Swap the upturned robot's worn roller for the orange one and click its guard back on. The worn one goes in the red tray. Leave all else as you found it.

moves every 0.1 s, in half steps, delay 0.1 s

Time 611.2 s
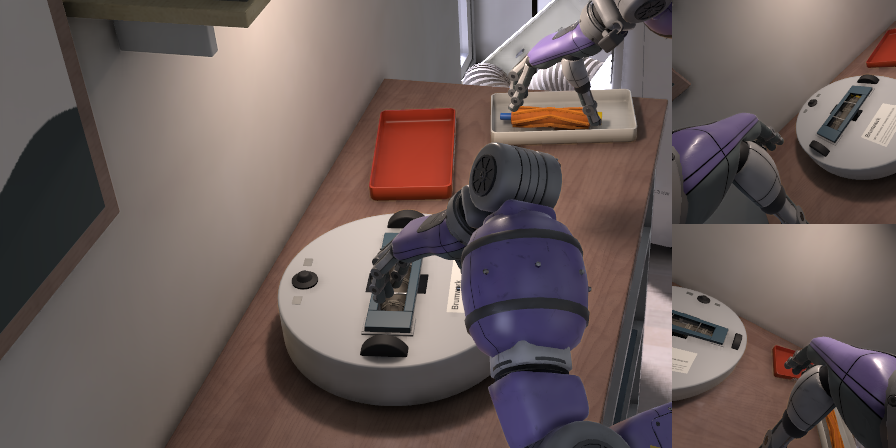C536 R558705593500600500415500553096t515488623i521606624m504606625r487607622e638690613 L511703496500600500585500447096t515512623i521394624m504394625r487393622e535693418

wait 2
Li501500500r500511501
Li502500500m501500500r500542494
Li502500500m502500500r502563467
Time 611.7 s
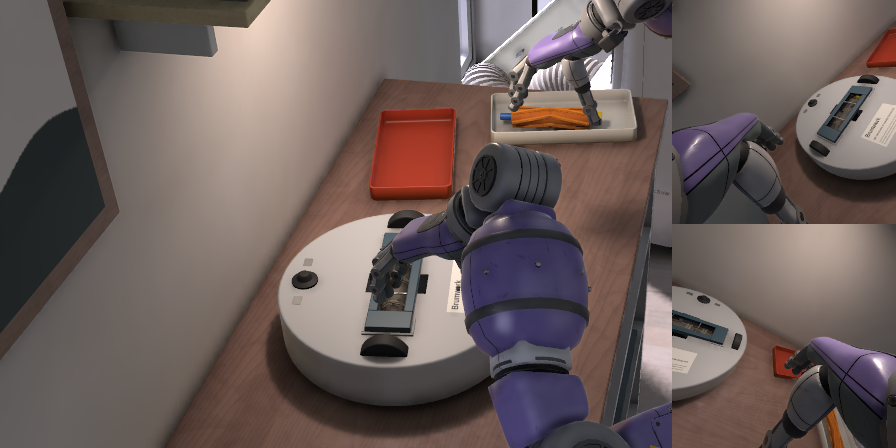C536 R558705593500600500415500553096t515488623i521606624m504606625r487607622e638690613 L511703496500600500585500447096t515512623i521394624m504394625r488396622e535693418

Lr503551448
Lr503524456
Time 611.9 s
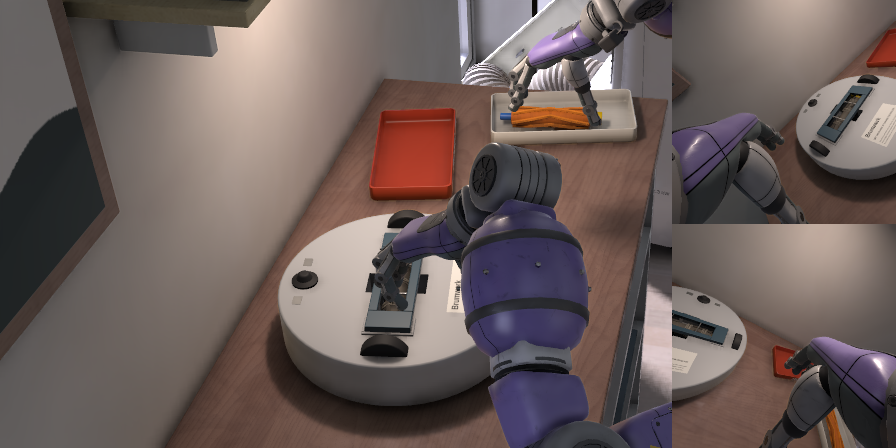C536 R558705593500600500415500553096t515488623i521606624m504606625r487607622e638690613 L511703496500600500585500447096t515512623i523395624m505394625r488437614e535693418

Lr501504478
Lr500500492
